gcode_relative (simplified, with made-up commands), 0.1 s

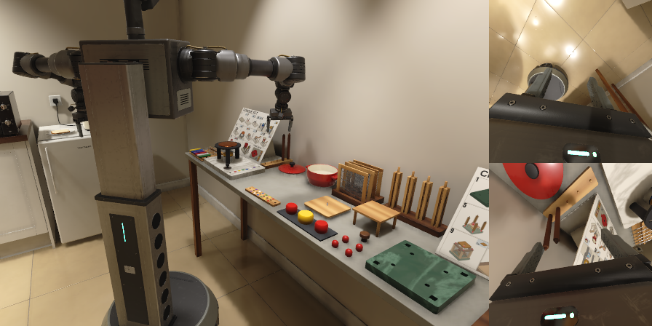R 611 -466 211, 30 11 -95, -35 94 0, 110. L 341 559 193, 0 0 -100, 96 -28 0, 68. Base. Camera -1002 -681 587, 91 23 -33, 25 -97 0

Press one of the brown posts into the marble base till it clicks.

T1 G91 G1 X2.6 Y-8.7 Z-3.2 A0.1 B-0.7 C-1.2 S110.0
